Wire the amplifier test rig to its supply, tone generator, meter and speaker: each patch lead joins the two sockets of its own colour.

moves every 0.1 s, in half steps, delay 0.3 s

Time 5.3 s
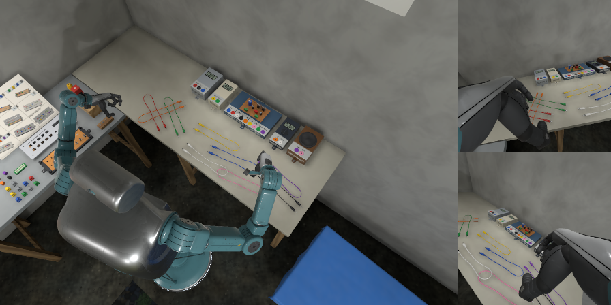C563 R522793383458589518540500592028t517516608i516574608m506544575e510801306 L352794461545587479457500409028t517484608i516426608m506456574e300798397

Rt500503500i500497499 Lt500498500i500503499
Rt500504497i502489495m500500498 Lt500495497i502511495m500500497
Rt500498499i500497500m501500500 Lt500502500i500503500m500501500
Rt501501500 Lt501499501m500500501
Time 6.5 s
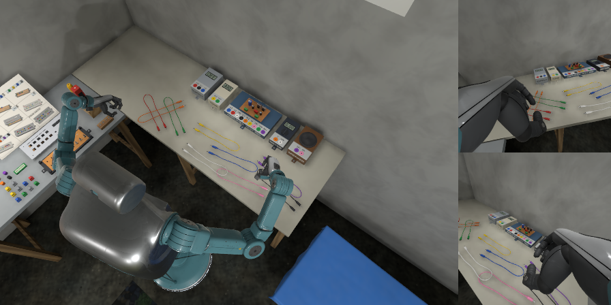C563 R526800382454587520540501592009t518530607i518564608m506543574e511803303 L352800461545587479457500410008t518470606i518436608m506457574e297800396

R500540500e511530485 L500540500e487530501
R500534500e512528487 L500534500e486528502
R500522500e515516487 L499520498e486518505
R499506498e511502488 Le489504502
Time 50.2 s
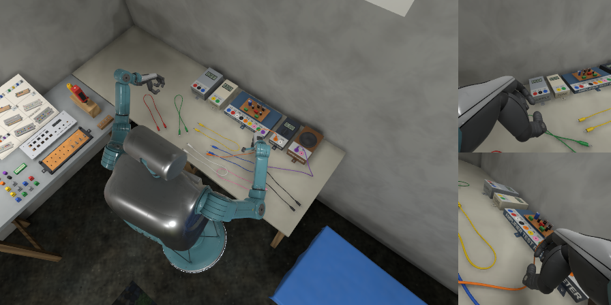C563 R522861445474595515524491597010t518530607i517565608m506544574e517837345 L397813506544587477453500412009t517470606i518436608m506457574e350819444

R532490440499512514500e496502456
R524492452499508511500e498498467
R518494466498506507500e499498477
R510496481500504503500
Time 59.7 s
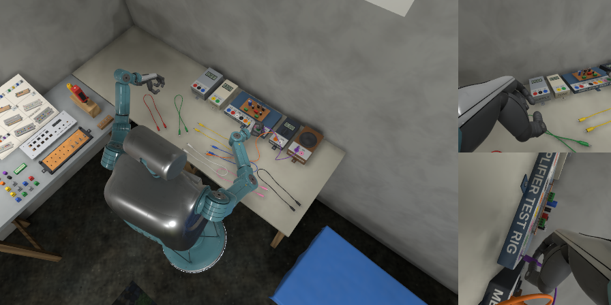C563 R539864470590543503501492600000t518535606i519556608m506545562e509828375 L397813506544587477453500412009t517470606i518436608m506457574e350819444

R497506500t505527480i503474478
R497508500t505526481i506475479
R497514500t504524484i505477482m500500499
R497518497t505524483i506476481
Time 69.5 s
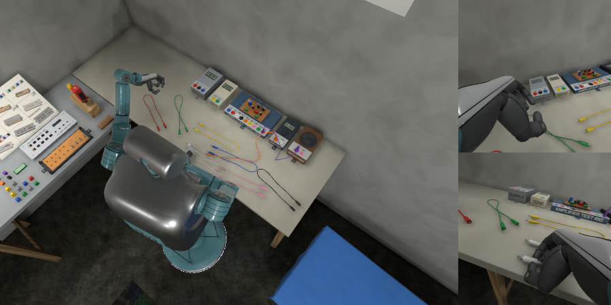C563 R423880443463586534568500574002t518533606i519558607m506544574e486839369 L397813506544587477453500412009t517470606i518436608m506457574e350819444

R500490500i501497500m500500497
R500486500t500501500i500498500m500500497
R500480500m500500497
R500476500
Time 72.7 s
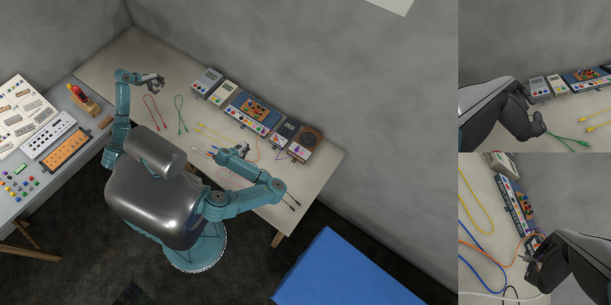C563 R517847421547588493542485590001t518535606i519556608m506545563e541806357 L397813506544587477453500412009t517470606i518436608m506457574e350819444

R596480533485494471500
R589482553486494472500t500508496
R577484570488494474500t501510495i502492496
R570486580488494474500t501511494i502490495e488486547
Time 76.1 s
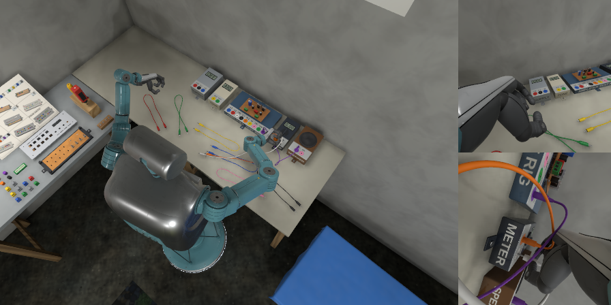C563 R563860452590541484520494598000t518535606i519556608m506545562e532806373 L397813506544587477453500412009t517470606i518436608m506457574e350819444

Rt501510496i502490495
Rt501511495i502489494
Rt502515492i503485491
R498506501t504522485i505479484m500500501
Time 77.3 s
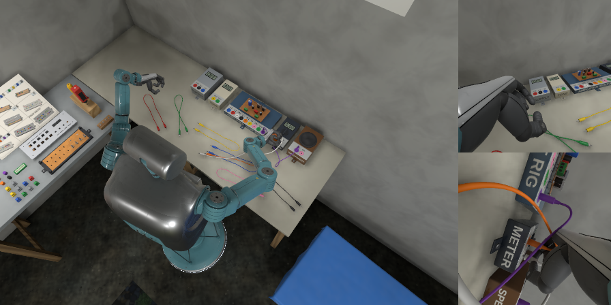C563 R563862451590541484521494598000t517537606i518556608m506545563e531808374 L397813506544587477453500412009t517470606i518436608m506457574e350819444

hold
hold
hold
R498524491
R496526490
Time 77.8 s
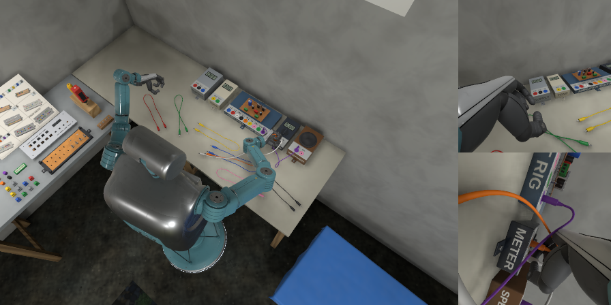C563 R563864452590541484521493598000t515537606i518557609m506545563e530809374 L397813506544587477453500412009t517470606i518436608m506457574e350819444

R495526491
R493528495
R496528498
R499528498
R502526496
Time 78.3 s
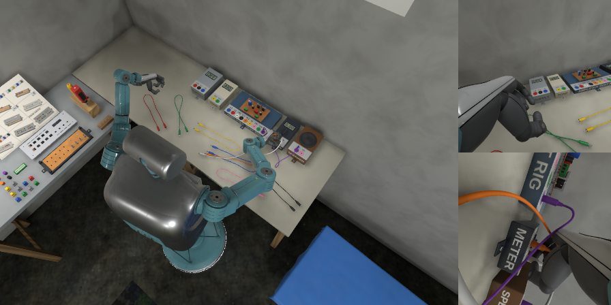C563 R563864452590541484521493598000t515538606i518557609m506545563e530809374 L397813506544587477453500412009t517470606i518436608m506457574e350819444

R503526492
R501526492
R499526493
hold
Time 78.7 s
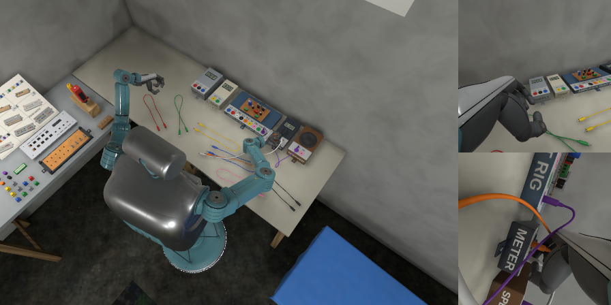C563 R562864452590541484521493598000t514538606i518557609m506545563e529809374 L397813505544587477453500412009t517470606i518436608m506457574e350819444

hold
R499518493
R499508493e506494500
R499500493
R499496493
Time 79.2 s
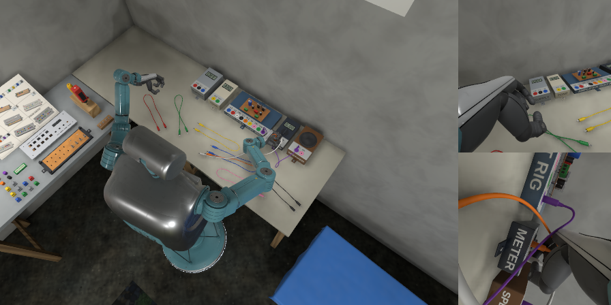C563 R562864452590541484521493598000t514538606i518557609m506545563e530809374 L397813506544587477453500412009t517470606i518436608m506457574e350819444

hold
R498500494
hold
hold
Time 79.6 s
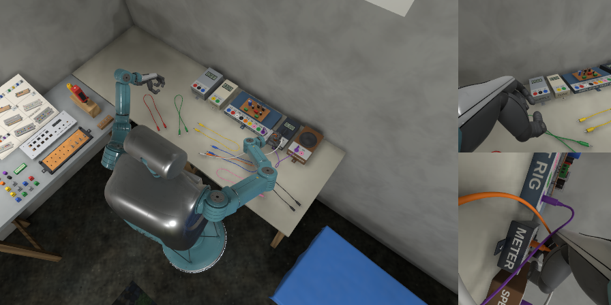C563 R563864451590541484520494598000t516538606i518557609m506545563e531808374 L397813506544587477453500412009t517470606i518436608m506457574e350819444

Rt505524482i506475480m500500501
Rt503513492i503486490m500499505
Rt502498499i500501497m500499509
Rt501492502i499507499m500501507
R499502496t501490502i499507499m500500506
Rt500493501i499505499
Rt500498499
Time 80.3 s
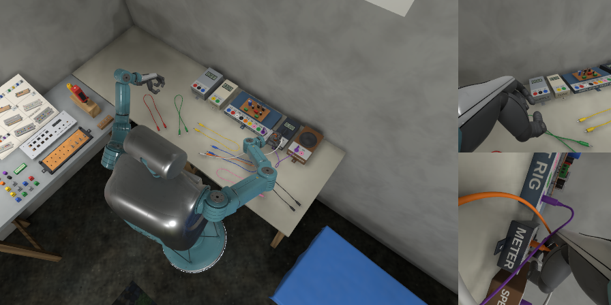C563 R562864451590541483521494598000t517537605i518560608m506544569e531808374 L397813506544587477453500412009t517470606i518436608m506457574e350819444

Ri500499500m500500501
R501492502
R500476500
R496464501
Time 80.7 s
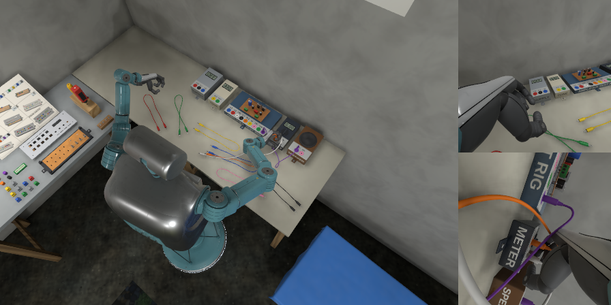C563 R562864451590541483521495598011t517529606i517566607m506544574e531808374 L397813506544587477453500412009t517470606i518436608m506457574e350819444

R489460502
R477468504
R468478506
R464486507
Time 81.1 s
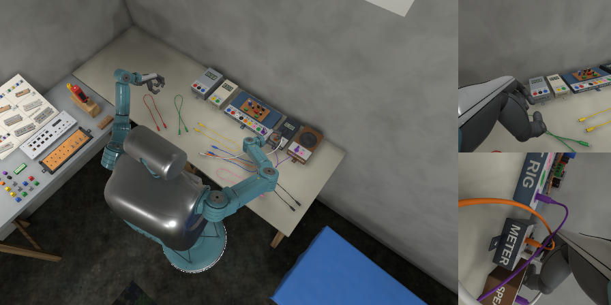C563 R562859451590541484520494598010t517529606i518564607m506544574e533805373 L397813506544587477453500412009t517470606i518436608m506457574e350819444

R464492507
R473496505
R484500503
hold
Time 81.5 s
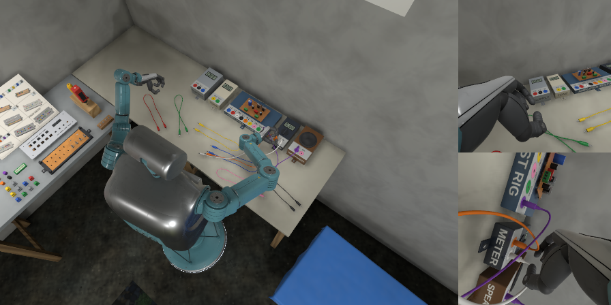C563 R555854452590541484521494598010t517529606i518564608m506544574e532805375 L397813506544587477453500412009t517470606i518436608m506457574e350819444

hold
hold
hold
R498472494494496502500e518478493
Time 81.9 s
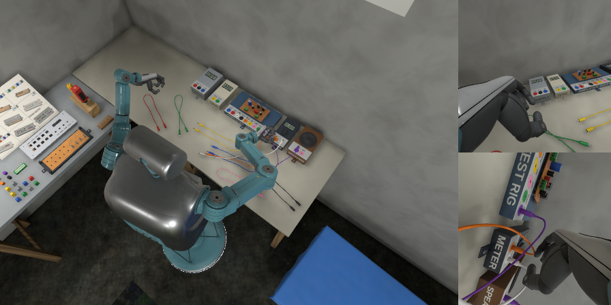C563 R552854453590541484521494598010t517529606i518564608m506544574e531805375 L397813506544587477453500412009t517470606i518436608m506457574e350819444

R495446486486490505500e534458484
R486446462474480507500e546452465
R474466440463472509500
R471486430455468510500
R472498431453466510500
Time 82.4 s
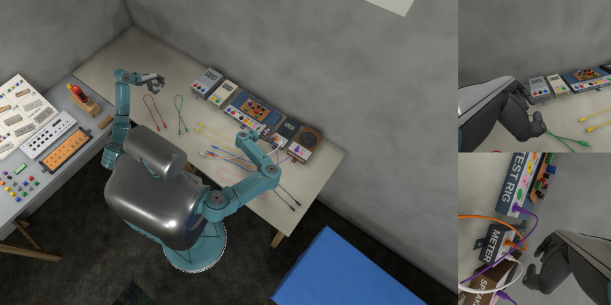C563 R551847451589542485515502599010t517529606i518564608m506544574e535801374 L397813506544587477453500412009t517470606i518436608m506457574e350819444

R473504436451466511500
R475506444454468511500
R484506466471480507500
R494504487489492502500
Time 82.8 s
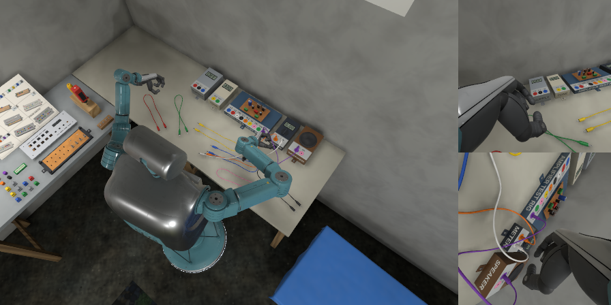C563 R545844435589545494488537592010t517529606i518564608m506544574e545792360 L397813506544587477453500412009t517470606i518436608m506457574e350819444

hold
R500500500
hold
R500502497497500500500
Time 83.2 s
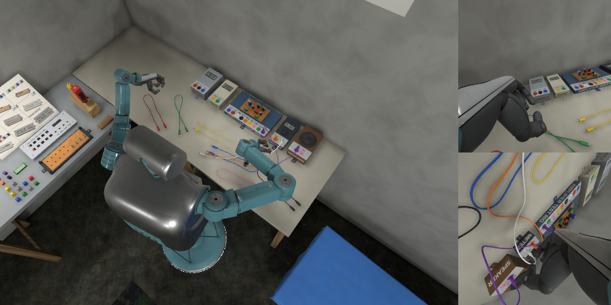C563 R543845431588547496478548585010t517529606i518564608m506544574e547790358 L397813506544587477453500412009t517470606i518436608m506457574e350819444

R502510490489498499500
R503520479475494498500
R502528469463488498500
R502534456452482497500
R501540446441478499500
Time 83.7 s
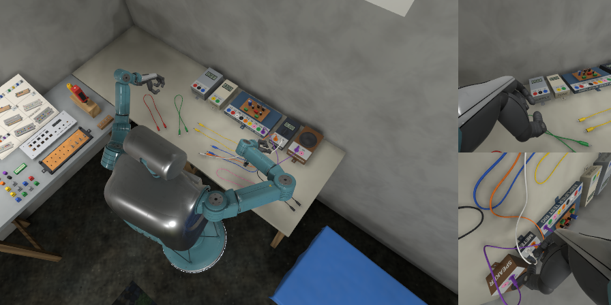C563 R543846430588547495478551583010t517529606i518564608m506544574e547790358 L397813506544587477453500412009t517470606i518436608m506457574e350819444

R499542438432474504500
R495542430424468510500
R491538426421462516500
R485534422419460523500
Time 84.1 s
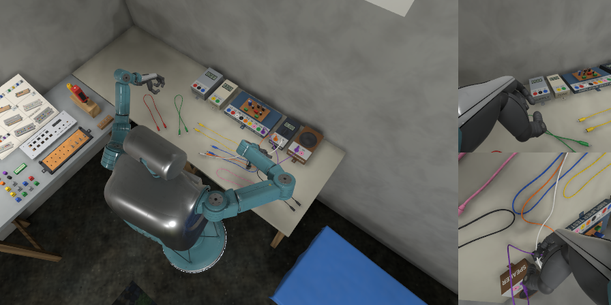C563 R543852421590543491470575559010t517529606i518564608m506544574e547789359 L397813506544587477453500412009t517470606i518436608m506457574e350819444

R481528424420458530500
R477522428422456539500e496496511
R474518430429458546500e496494514
R470512436436462551500e496496511
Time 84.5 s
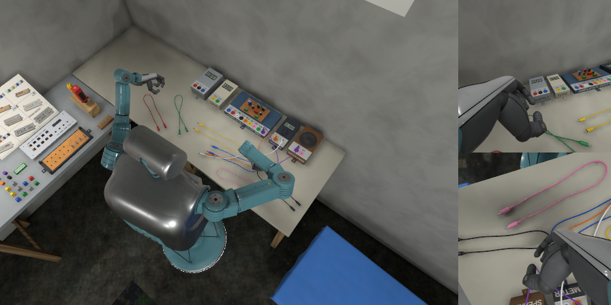C563 R541861406588547489453588500010t517529606i518564608m506544574e546789360 L397813506544587477453500412009t517470606i518436608m506457574e350819444

R468506443443466553500e497500508
R466500452453470552500e497500508
R470498460463476549500e498500504
R474498467470482542500e498500504
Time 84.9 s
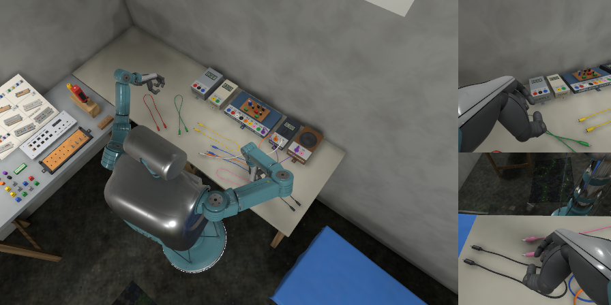C563 R534866389570569484438549439010t517529606i518564608m506544574e545789362 L397813506544587477453500412009t517470606i518436608m506457574e350819444

R479498476478486535500e497500505
R484496485485492526500e498500504
R491498492492496515500
hold
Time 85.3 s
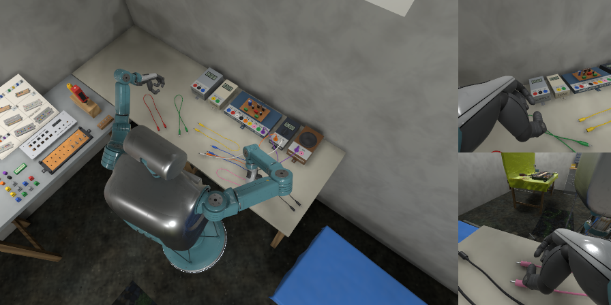C563 R528866381550583475439513422010t517529606i518564608m506544574e545789363 L397813506544587477453500412009t517470606i518436608m506457574e350819444

hold
R502502499
R512518495
R525538492499500498500
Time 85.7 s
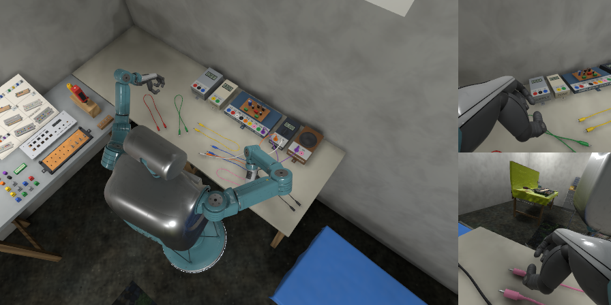C563 R525866379540587471441500419010t517529606i518564608m506544574e545789363 L397813506544587477453500412009t517470606i518436608m506457574e350819444

R525546492
R516544494
R509536498
R503528497
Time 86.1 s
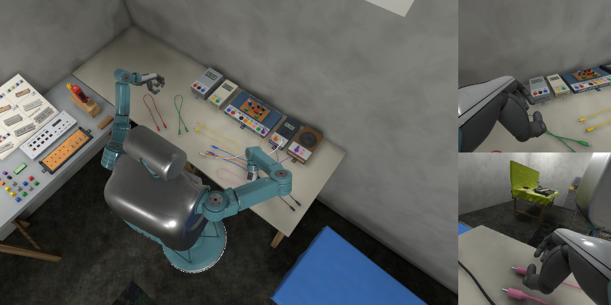C563 R528871378541586470441500419010t517529606i518564608m506544574e544792363 L397813506544587477453500412009t517470606i518436608m506457574e350819444

R498516494500506500500
R492504488500514500500
R492500485500520500500
R492500485500520500500
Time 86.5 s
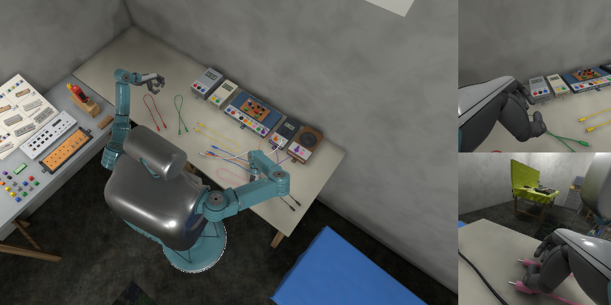C563 R530878377541586470441500419010t517529606i518564608m506544574e543795363 L397813506544587477453500412009t517470606i518436608m506457574e350819444

R494502487500518500500
R492502485500516500500
R494504484500516500500
R492504485500518500500e507494486
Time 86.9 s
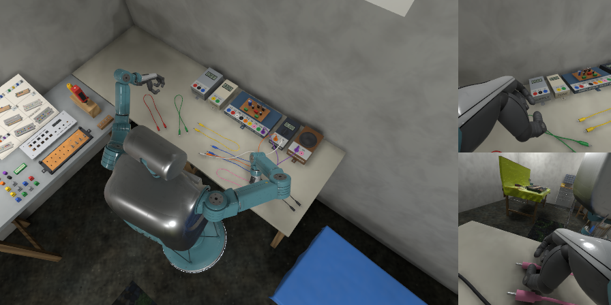C563 R528878374537586465432500427010t517529606i518564608m506544574e544795361 L397813506544587477453500412009t517470606i518436608m506457574e350819444

R492504485500518500500
R494504487500518500500
R492506485501518502500
R494506487501516502500
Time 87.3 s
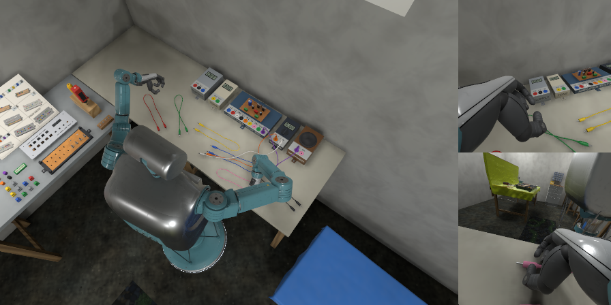C563 R526879371533586461423500436010t517529606i518564608m506544574e546795357 L397813506544587477453500412009t517470606i518436608m506457574e350819444

R495508491500510500500
R499508496
R500506500
hold
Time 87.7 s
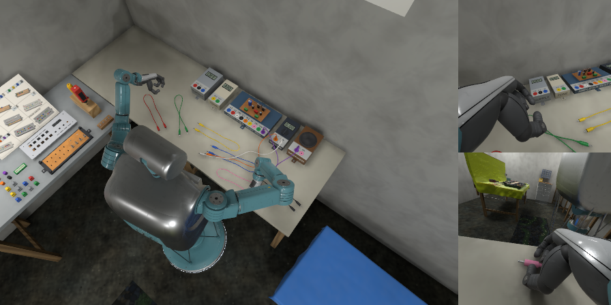C563 R525880368527587458416500446010t517529606i518564608m506544574e547795354 L397813506544587477453500412009t517470606i518436608m506457574e350819444

Ri500500501
Rt500501501
Rt500502501i500498501
Rt499505500i500496500
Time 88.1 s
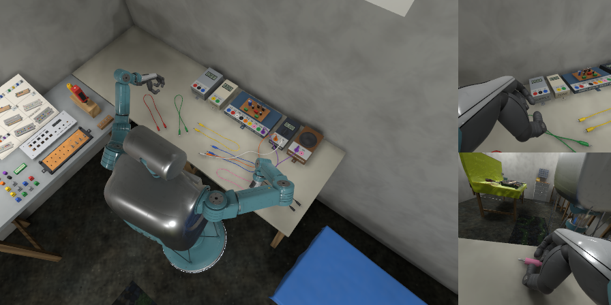C563 R524880368527586457415500447010t518529606i518564607m506544574e547796353 L397813506544587477453500412009t517470606i518436608m506457574e350819444

Ri500495500
Rt499504500i500495500
Ri500496500
Ri500496500
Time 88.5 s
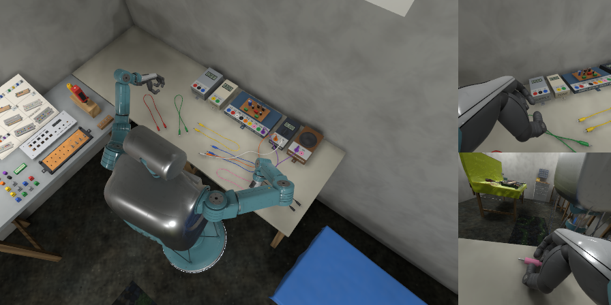C563 R524880368526586457415500447006t518532606i518561607m506544574e547796353 L397813506544587477453500412009t517470606i518436608m506457574e350819444

Rt499498500i500499500
Rt499500499i500498499m500500498
Rt500501499m500500497
R503500500t500503499i501497499m500500497
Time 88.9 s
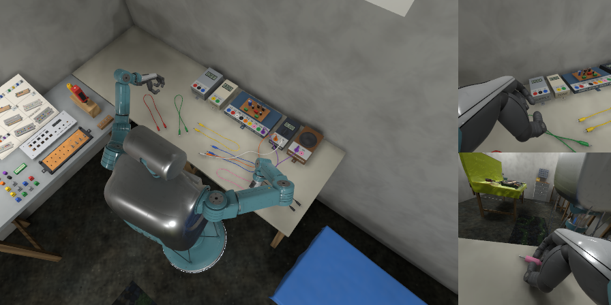C563 R524880368526586457415500447002t518534606i518558608m507544574e547796353 L397813506544587477453500412009t517470606i518436608m506457574e350819444

R502496499m500500497
R502490499i500498500m500500497
R500486500t500501500m500500497
R501480502
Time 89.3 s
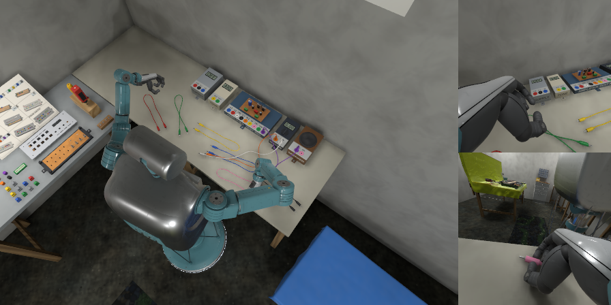C563 R524880368526586457415500447002t518534606i519557607m507544571e547796353 L397813506544587477453500412009t517470606i518436608m506457574e350819444

R500476500
R500470500
R500468500
R500478500
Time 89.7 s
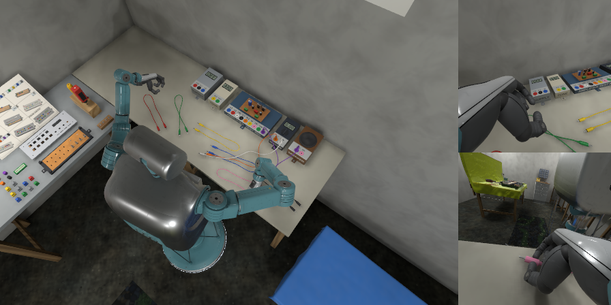C563 R525878368527586457415500447002t518534606i518557608m507544568e547794352 L397813506544587477453500412009t517470606i518436608m506457574e350819444

hold
hold
R500500500
R501496502502500499500t500502499m500500501
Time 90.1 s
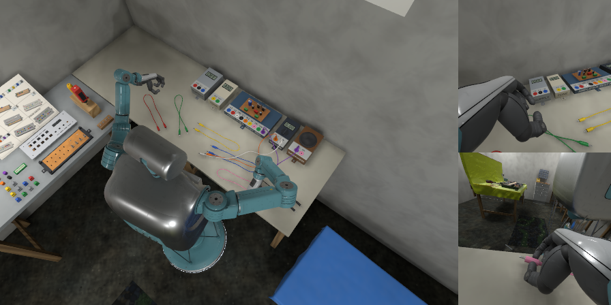C563 R524872368527586457415500447002t518534606i518557608m507544567e549791350 L397813506544587477453500412009t517470606i518436608m506457574e350819444

R507474508506502492500t500505498i501495498m500500499
R514452517511504482500t500506497i501494497m500501498
R529446530519506470500m500500497
R542452543527510464500t501508496i502493496m500500497e509456486
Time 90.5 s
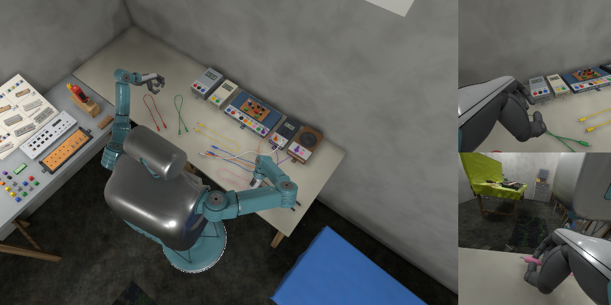C563 R525871368527586458415501447001t518534606i518557608m507544568e549791350 L397813506544587477453500412009t517470606i518436608m506457574e350819444

R548462549531516460500t501509495i502492495m500501498
R548470549534520460500t501506497i501495497m500501498
R545476546538522461500
R544478544539524463500
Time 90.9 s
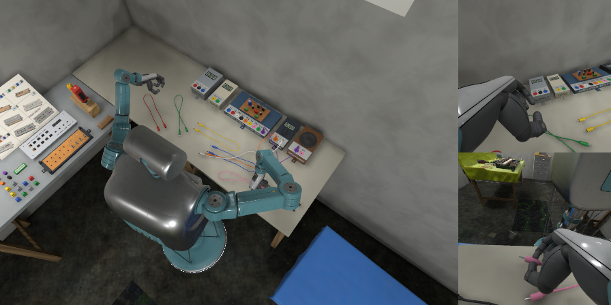C563 R532860375544584469415528455001t518535606i519556607m507544564e551784346 L397813506544587477453500412009t517470606i518436608m506457574e350819444

R541480541540526467500
R538480541542528469500
R540480540542530472500
R540482540544530475500
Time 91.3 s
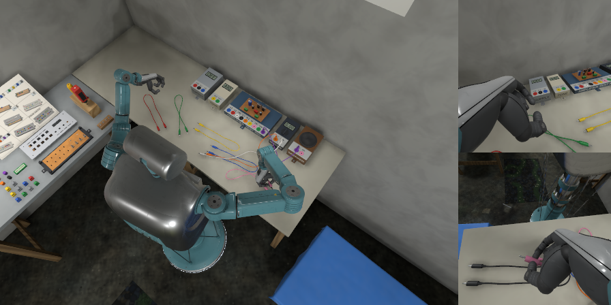C563 R543855385563576482422560481001t518535606i519556607m507545563e552779342 L397813506544587477453500412009t517470606i518436608m506457574e350819444

R537482539544530477500
R537482537544532477500t501507497i501494497
R539482538544534480500t500506497
R539482538546534483500
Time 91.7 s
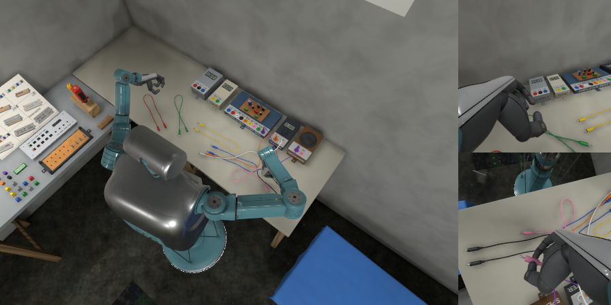C563 R551851394574566489436575518001t518535606i519556607m507545563e553777336 L397813506544587477453500412009t517470606i518436608m506457574e350819444

R537482539546534483500
R537480539546534483500t501508496i501493496e500500497
R538480541546534486500t501509495i501492495
R541480541548534488500t501511494i501490494
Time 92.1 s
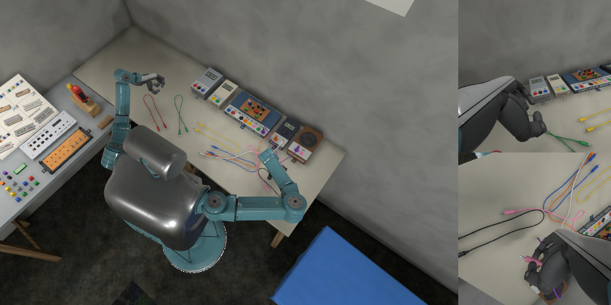C563 R560846402580559490456570556001t518535606i519556607m507545563e553778332 L397813506544587477453500412009t517470606i518436608m506457574e350819444

R542480543548534488500t501509495i501492495
R544478544546534486500t501510495i502490495
R546478547546532486500t501512494i502489494
R549476550546532486500t501513493i502488493
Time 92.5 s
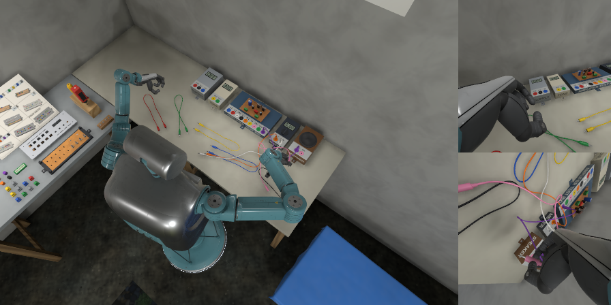C563 R570841412583554488483546587001t519535606i519556607m507545563e553779333 L397813506544587477453500412009t517470606i518436608m506457574e350819444

R553476555546530486500t502514492i503487492
R557478559545528487500t502516491i502485491
R561494561541526486500e489522557
R558516558536524487500e483528565
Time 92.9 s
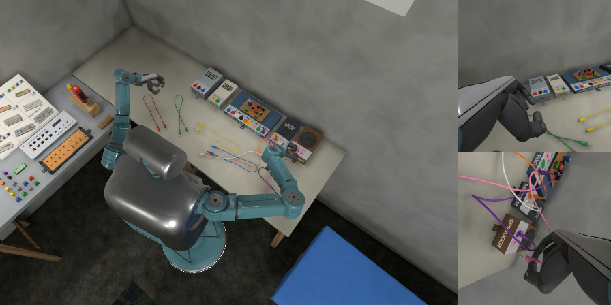C563 R580836422585550485509515599001t519535606i521556608m507545563e552783339 L397813506544587477453500412009t517470606i518436608m506457574e350819444

R536548538522514492500
R512572514507504496500
R502574499502500499500
R502558499t500512494i502488493
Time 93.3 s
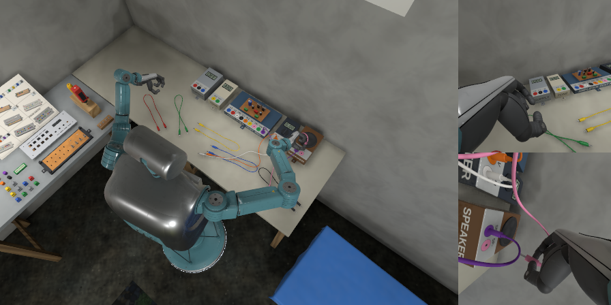C563 R591837433587547483524490596000t519535606i519556608m507545563e550787349 L397813506544587477453500412009t517470606i518436608m506457574e350819444

R500534500t499508496i501492496m500500499
Rt499507497
Rt500508496i500492496
hold
